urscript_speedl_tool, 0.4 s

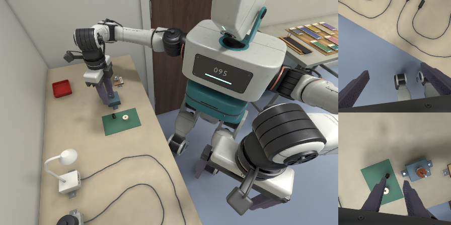R -237 543 495, 0 100 -1, 14 1 99, 42. L 153 439 111, 0 100 0, -86 0 51, 128. Base. Camera 654, 3 79 61, 100 -4 0

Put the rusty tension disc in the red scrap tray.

speedl(in_tool([0.060, 0.160, 0.027, 0.00, 0.00, 0.00]), a=5) # right
rq_move(171) # right
speedl(in_tool([0.000, 0.000, 0.000, 0.00, 0.00, 0.00]), a=5) # left
rq_move(0) # left
set_base([0.000, 0.000, 0.000])
